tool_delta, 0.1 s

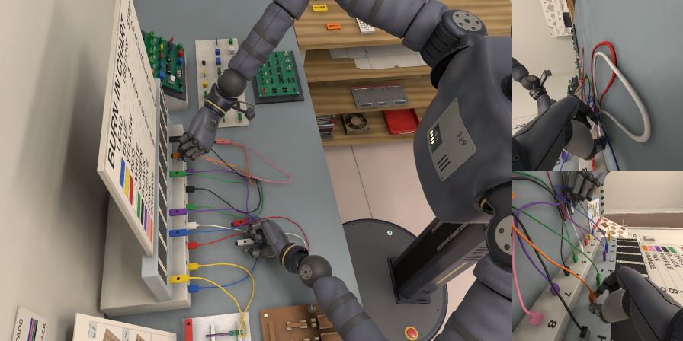R -174 865 588, -77 63 -14, 10 -9 -99, 2, tips 14 36 125, 16 59 126, 6 45 63, -10 43 56, -22 42 51. L -2 982 392, -83 56 5, -4 3 -100, 11, tips 13 -28 123, 15 -65 125, 6 -44 75, -10 -41 66, -21 -39 59. Base. Camera 992, 2 85 53, 100 -2 0

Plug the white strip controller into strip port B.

R500499501500500500498t501512496i502488496m500500500r500500500l500500500 L507501503500502500491t503493499i501508498m500500497r500500497l500500498
